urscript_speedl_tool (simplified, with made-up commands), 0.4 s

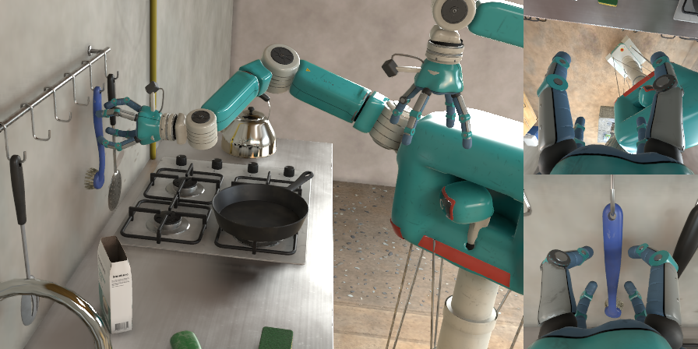R -308 507 1356, -100 3 9, 9 71 69, 66, tips 0 -40 123, 40 0 123, 0 40 123, -40 0 123. L 324 376 1079, 0 100 0, -72 0 70, 126, tips 0 73 123, 73 0 123, 0 -73 123, -73 0 123. Camera 879, 3 41 91, 100 -7 0

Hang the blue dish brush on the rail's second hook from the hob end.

right: speedl(in_tool([0.000, -0.001, -0.085, 0.00, 0.00, 0.00]), a=5)
right: rq_move(116)
right: set_thumb([0.000, 0.000, 0.000])
right: set_index([-0.003, 0.000, 0.000])
right: set_middle([0.000, -0.002, 0.000])
right: set_ring([0.000, 0.000, 0.000])
left: speedl(in_tool([0.000, 0.000, 0.000, 0.00, 0.00, 0.00]), a=5)
left: rq_move(0)
left: set_thumb([0.000, 0.000, 0.000])
left: set_index([0.000, 0.000, 0.000])
left: set_middle([0.000, 0.000, 0.000])
left: set_ring([0.000, 0.000, 0.000])
